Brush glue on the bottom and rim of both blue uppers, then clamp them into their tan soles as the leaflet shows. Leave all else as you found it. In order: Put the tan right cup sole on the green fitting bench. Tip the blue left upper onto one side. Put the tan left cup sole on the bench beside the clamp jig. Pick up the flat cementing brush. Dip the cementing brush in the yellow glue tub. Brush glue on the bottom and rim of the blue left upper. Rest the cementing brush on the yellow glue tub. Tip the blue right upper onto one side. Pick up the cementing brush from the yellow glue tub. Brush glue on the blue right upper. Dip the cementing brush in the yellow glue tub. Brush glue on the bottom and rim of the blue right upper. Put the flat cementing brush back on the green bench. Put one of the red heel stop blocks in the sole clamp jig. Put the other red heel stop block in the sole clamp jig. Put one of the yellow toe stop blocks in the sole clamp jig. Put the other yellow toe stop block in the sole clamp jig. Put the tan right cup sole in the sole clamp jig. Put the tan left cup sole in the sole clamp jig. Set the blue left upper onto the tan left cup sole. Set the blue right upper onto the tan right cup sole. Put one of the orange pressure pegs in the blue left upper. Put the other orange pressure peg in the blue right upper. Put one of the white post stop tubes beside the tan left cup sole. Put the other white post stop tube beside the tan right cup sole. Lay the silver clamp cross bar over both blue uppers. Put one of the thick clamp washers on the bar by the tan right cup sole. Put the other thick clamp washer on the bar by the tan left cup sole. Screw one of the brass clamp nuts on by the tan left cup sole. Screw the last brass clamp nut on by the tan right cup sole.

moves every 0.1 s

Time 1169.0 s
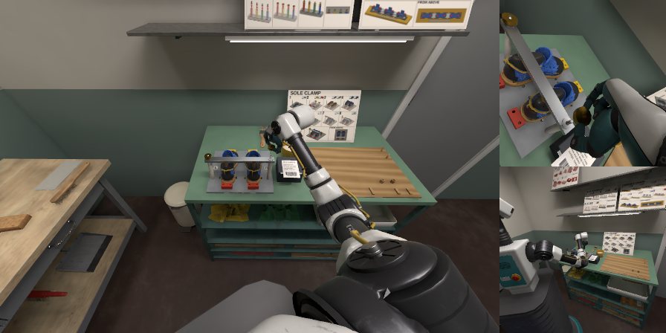C545 R521628403499600500451500587015t517526607i517566608m507545563r490542556l478542551e557612313 E470545

R500507499
R501515500
R501518500
R500514500
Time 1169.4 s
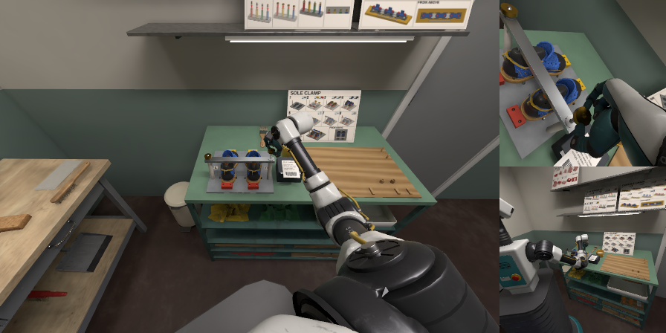C545 R521634403499600500450500587015t517526607i517566608m507545563r490542556l478542551e557613311 E470545

R500507499
hold
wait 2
R499499499
R499501499
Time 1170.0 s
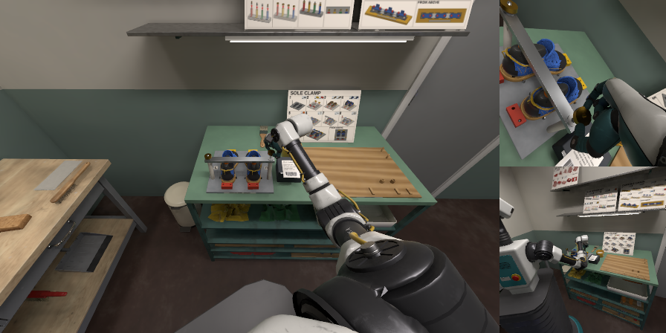C545 R521636403499600500451500587015t517526607i517566608m507545563r490542556l478542551e556614311 E470545

R499502499
R500503498
R500503498
R500498498t499506497r500501500
